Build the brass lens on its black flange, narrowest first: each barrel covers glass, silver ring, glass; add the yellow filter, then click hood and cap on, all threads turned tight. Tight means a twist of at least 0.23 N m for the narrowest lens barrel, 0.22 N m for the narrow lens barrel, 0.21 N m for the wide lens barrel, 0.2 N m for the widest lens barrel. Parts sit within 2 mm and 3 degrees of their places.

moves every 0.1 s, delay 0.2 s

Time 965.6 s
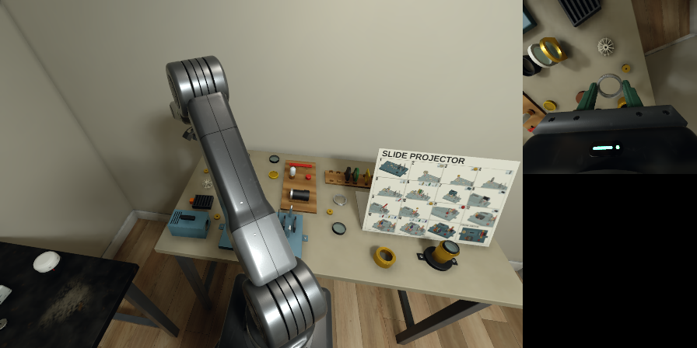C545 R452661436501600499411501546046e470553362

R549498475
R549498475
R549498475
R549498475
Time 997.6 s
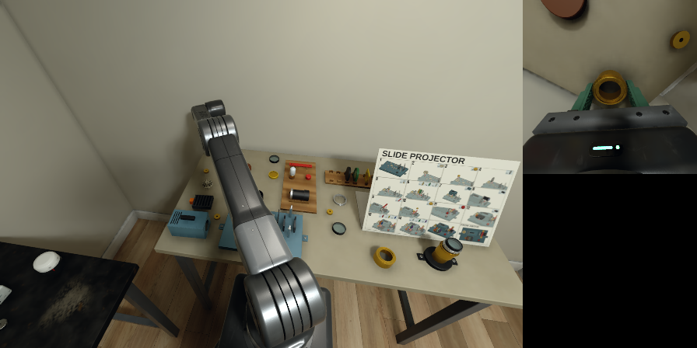C545 R456685471501600500414501449059e472597384

R515463489500493500500
R524472484499493500500
R533480477500493500500
R540486472500493500500
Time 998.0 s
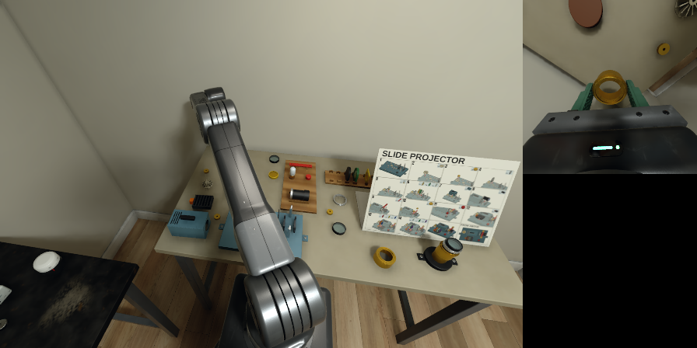C545 R459670468501600501419501442059e474582381

R543489469500494500500
R544490469500494500500
R544490469499493499500
R544490470499493499500
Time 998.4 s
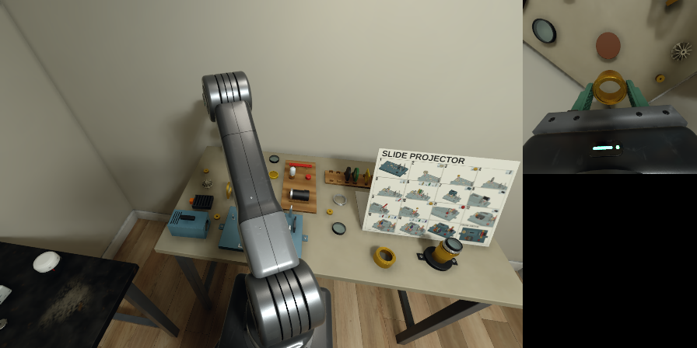C545 R475664457501600501425501434059e483562374

R544490470500494500500
R544490469500494500500
R544490469500493500500
R543490469500493500500
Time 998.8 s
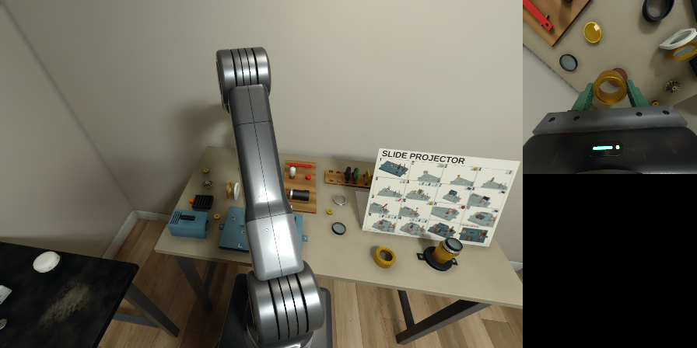C545 R494660444501600501432501426059e493548367

R543490469499493499500
R544490470499493499500
R544491470500494500500
R543490469500494500500
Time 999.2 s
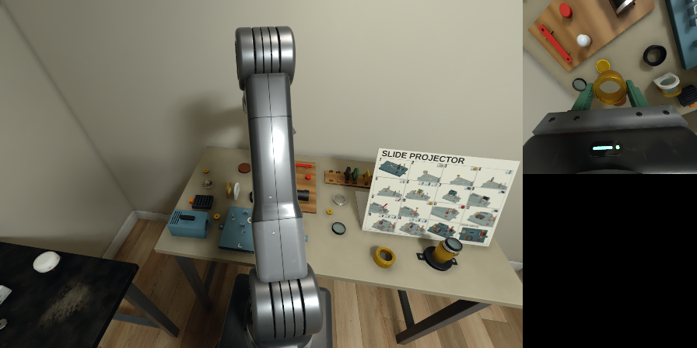C545 R513656430501600501441501419059e503538359

R543490469500493500500
R543491470500493499500
R543491469500493499500
R543490469500493500500
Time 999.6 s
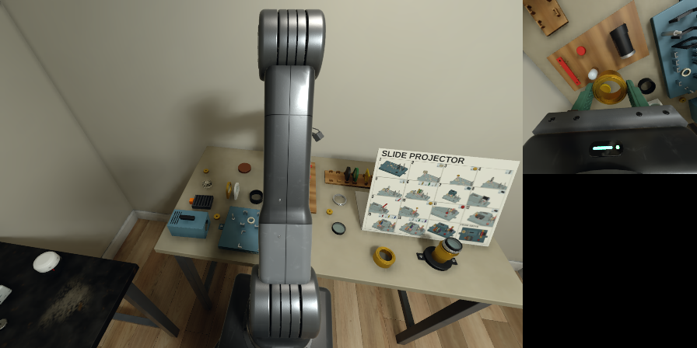C545 R533652417500600501450501414059e513531351

R543490470500493500500
R543491470499494499500
R543491470499494499500
R543490469500493500500
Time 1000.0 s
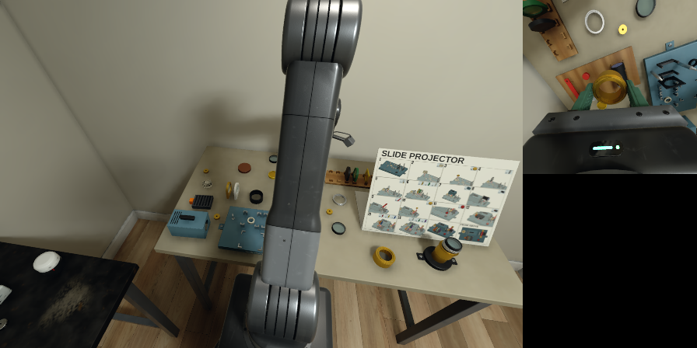C545 R552648404500600501459501409059e522526342

R543490469500493500500
R543491470500494499500
R543491470500494499500
R542490469499493499500
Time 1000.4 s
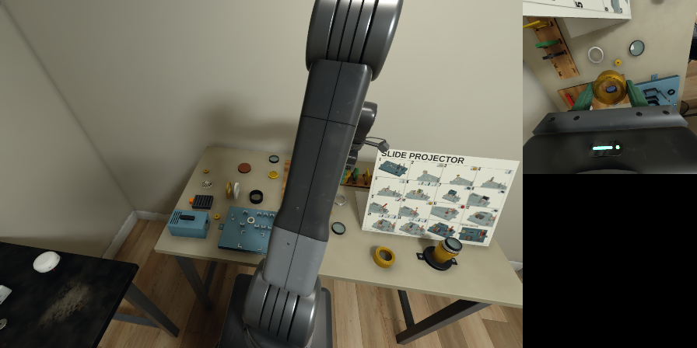C545 R571645390500600501469501405059e530523335

R542490470499493499500
R543490470500493500500
R543491469500494500500
R542491469500494499500
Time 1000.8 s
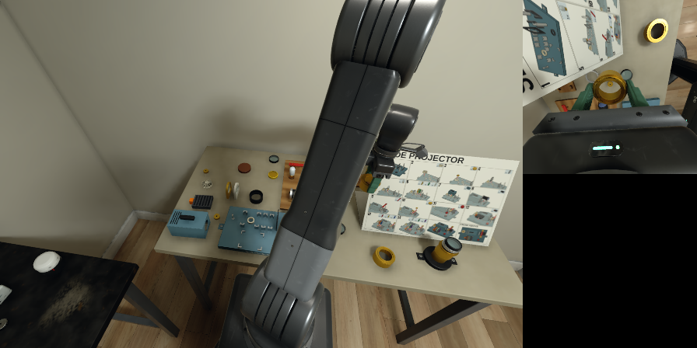C545 R590641377501600501479501402059e538522328

R542490470500493499500
R542490470500493499500
R542491470499493500500
R542491470499494500500
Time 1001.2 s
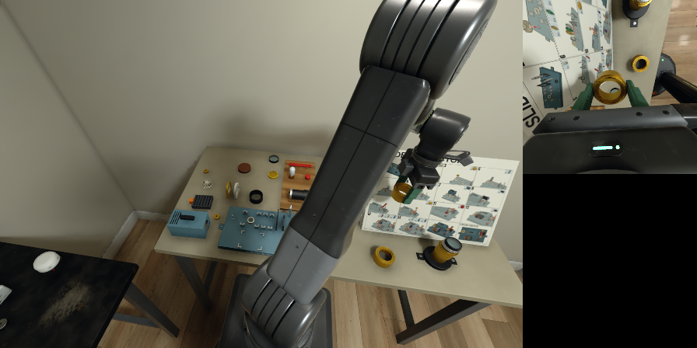C545 R610637364500600501489501401059e547523323

R542490470500494499500
R541491470500493499500
R537495473500493499500
R532502477500494500500
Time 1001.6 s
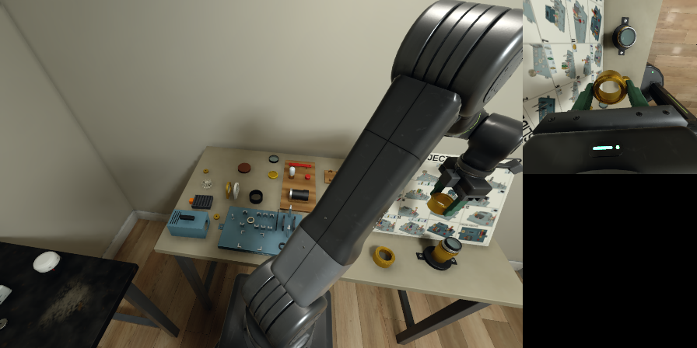C545 R629633350500600501500501400059e556525319

R523511483500494500500
R515522488500493499500
R508534493500493499500
R503541497500494499500
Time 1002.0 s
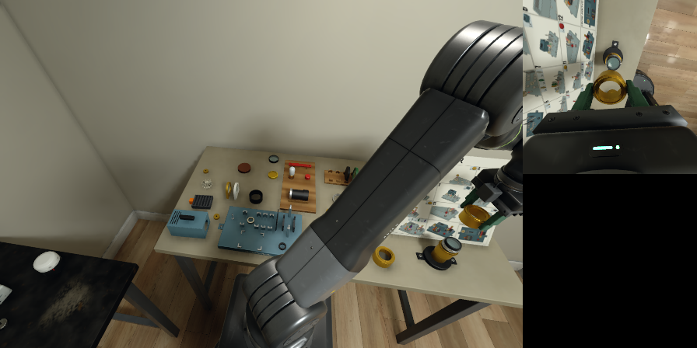C545 R643635340499600501510501401059e566530317

R500535499500495500500
R498524500500496500500
R498511500
hold
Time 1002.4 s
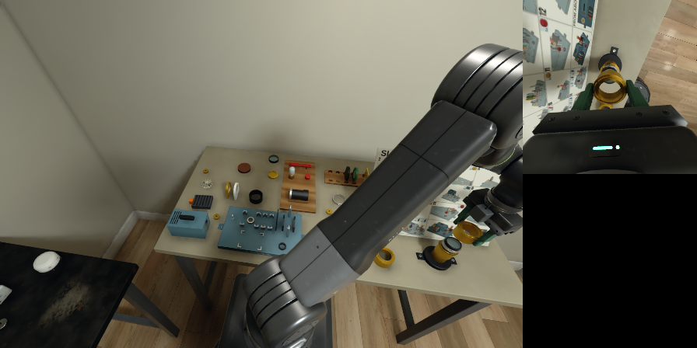C545 R646651338500600501519501402059e573537319

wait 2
R499499499
hold
R498499499
R497499500
hold
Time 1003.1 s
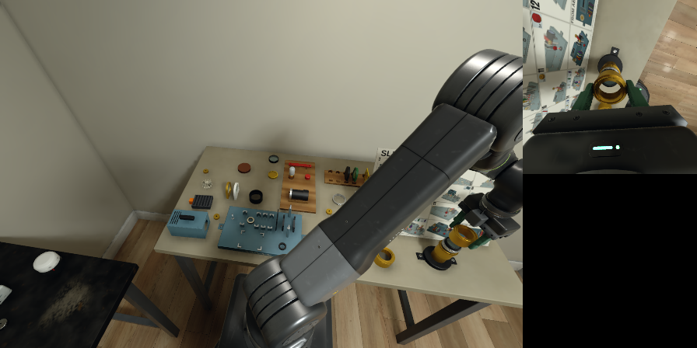C545 R646654338500600501521501402059e575538320

hold
hold
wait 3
R499504499
R499510499
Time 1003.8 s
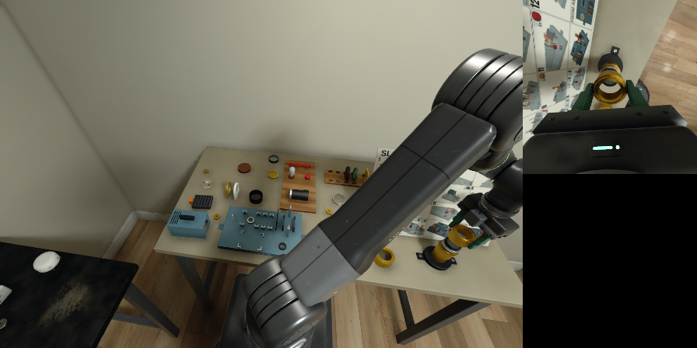C545 R645654339500600501521501402059e574538320

R499514499
R498514499
R499512499
R499509500
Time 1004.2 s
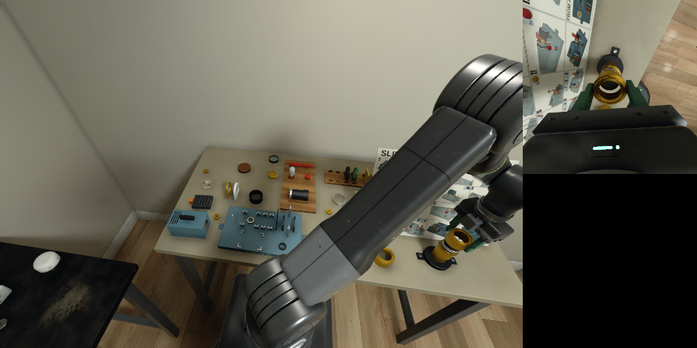C545 R645660338500600501521501402059e576540321

R499508500
R499508499
R499508499
R499506499
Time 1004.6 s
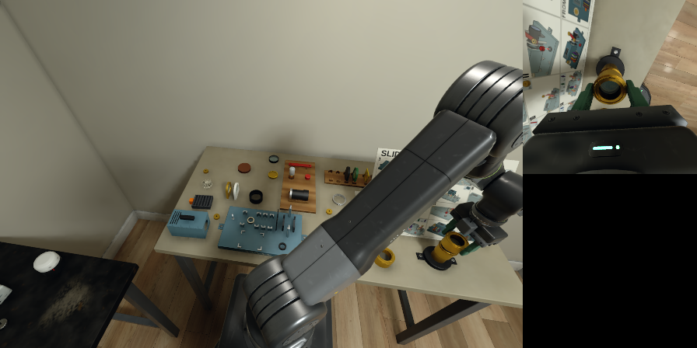C545 R645664338500600501521501402059e578542322

R499503500
R499501499
hold
hold
R499501499500515500500
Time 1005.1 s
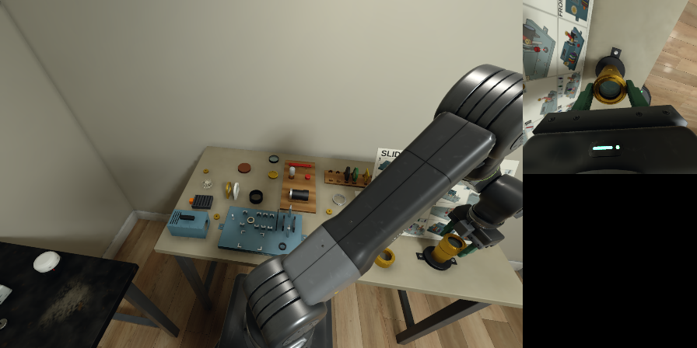C545 R645666339500600501521501402059e580543323

R499501499500532500500
R499501499500543500500
R499501499500550500500
R499501499500553500500
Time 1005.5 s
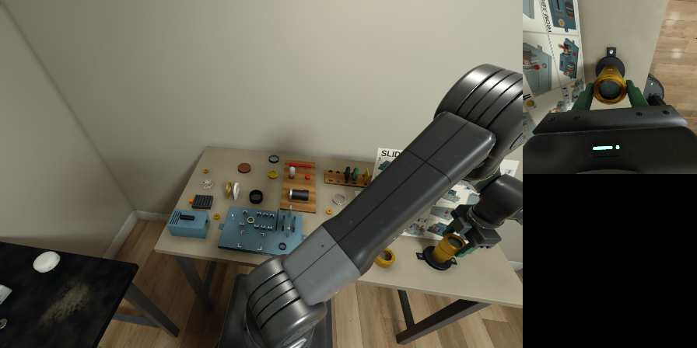C545 R645666339500600501489501401059e580543323

R499501499500553500500
R499501499500553500500
R499501499500553500500
R499501498500553500500
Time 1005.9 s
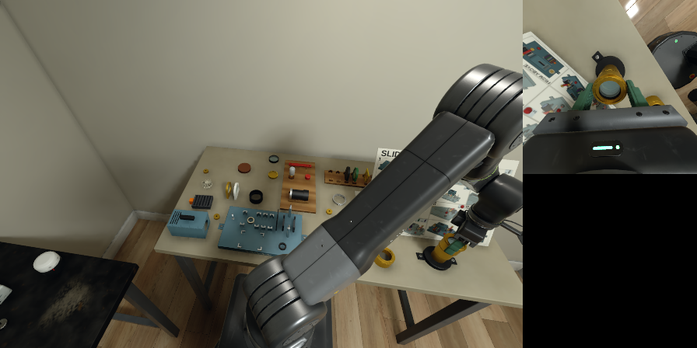C545 R645666339501600500421501438059e580543323

R499501498500553500500
R499501498500553500500
R499501498500553500500
R499501499500553500500
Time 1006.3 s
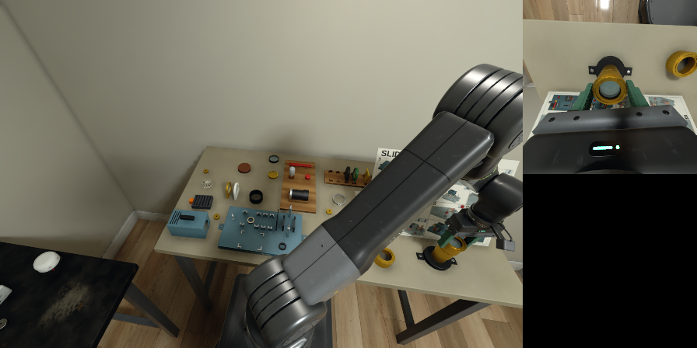C545 R645666338501600499401501514059e580544323

R499500499500553500500
R499500498500554500500
R498500498500554500500
R498500499500553499500
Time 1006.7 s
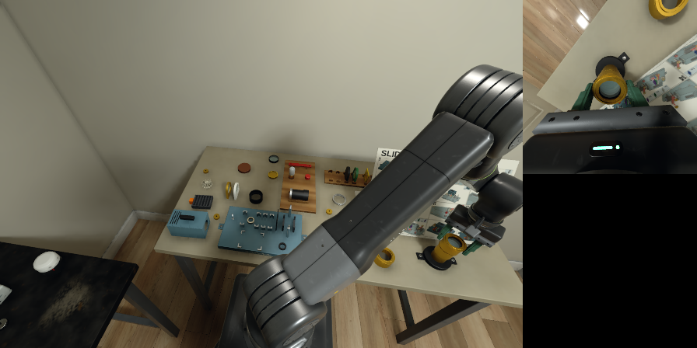C545 R645666338500600499442501581059e580544323

R498500499500552500500
R498500499500552500500
R498500499500553500500
R498500499500553500500
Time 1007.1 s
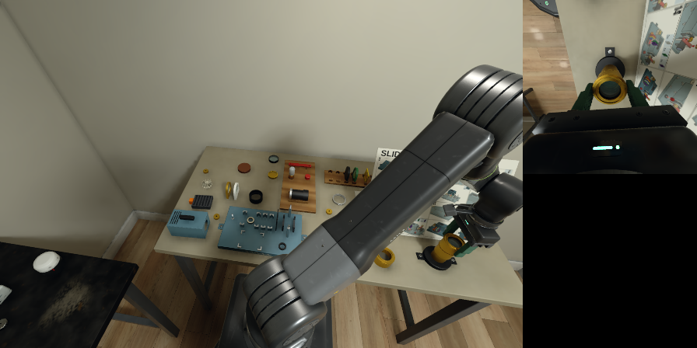C545 R645666338499600499518501598059e580544323

R499500499500552500500
R499500499500552500500
R499500499500553500500
R499500499500553500500
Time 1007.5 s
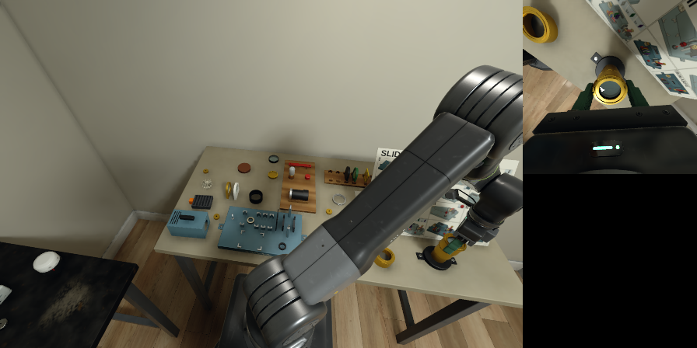C545 R645667338499600500584501554059e580544323

R499500499500552500500
R499500499500552500500
R499500499500552500500
R499500499500546499500
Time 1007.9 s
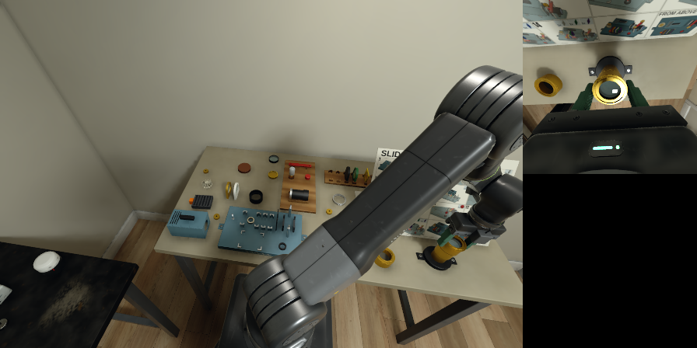C545 R645667338499600500597501477059e580544323

R499500499500537499500
R499500499500521500500
R499500499500507500500
hold
